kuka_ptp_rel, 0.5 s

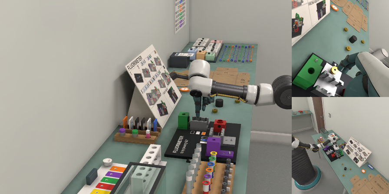R joints 38 5 60 -34 -103 93, 528 -386 75, 0 0 -100, -22 -98 0, 59, tips 15 10 124, 23 85 125, 7 84 125, -10 40 66, -22 39 60. Torso joints 428. Base. Camera 577 1108 670, 10 -94 -34, -99 -10 -3

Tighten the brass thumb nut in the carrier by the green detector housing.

PTP_REL {A1 -0.78, A2 -0.26, A3 -4.53, A4 0.31, A5 4.33, A6 3.12}
GRIP(61.9)
